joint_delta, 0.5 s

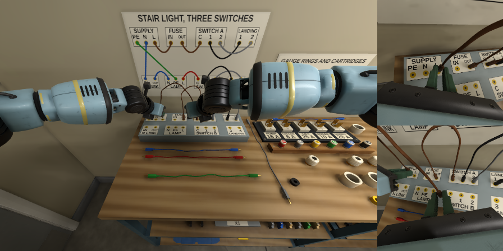R joints 133 22 -108 99 64 -55 70, 616 -24 146, 62 24 -75, 35 -94 -1, 12. L joints 125 30 -111 84 68 -41 49, 703 137 88, 63 -23 -74, -34 -94 0, 12. Torso joints 412. Base. Head 0 42. Camera 195 0 465, 74 0 -67, 0 -100 0

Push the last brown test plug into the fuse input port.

R500500500500500500500488 L491498500494492505502488 B500500500 E500500
